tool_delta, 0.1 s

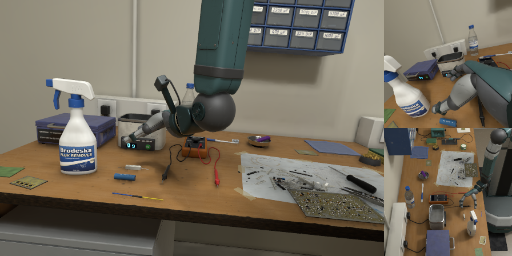R -124 154 526, -84 52 13, 15 -1 99, 79, tips 15 0 125, 21 93 125, 4 94 125. Camera 259, 2 24 97, 100 -7 0

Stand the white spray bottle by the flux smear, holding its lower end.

R500501500500500500499t500500500i500501500m500500500
